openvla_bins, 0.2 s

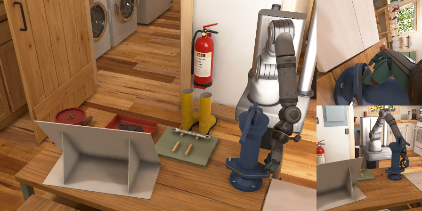R 386 232 1419, -43 74 51, -17 50 -85, 9, tips 15 23 91, 15 54 91, 6 37 58. Base. Camera 1035, -2 -85 -53

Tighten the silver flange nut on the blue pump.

128 128 127 130 84 118 10 128 132 127 128 125 128 128 128 132 128 128 128
